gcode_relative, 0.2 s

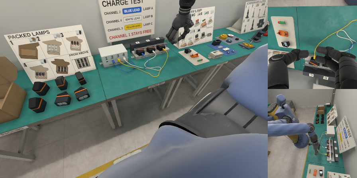R 556 -702 173, 7 -18 -98, 22 96 -16, 19, tips 0 -21 159, 15 20 160, -15 19 160. Base. Camera 117 -50 518, 53 -35 -77, -56 -83 0

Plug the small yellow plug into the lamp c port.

M2
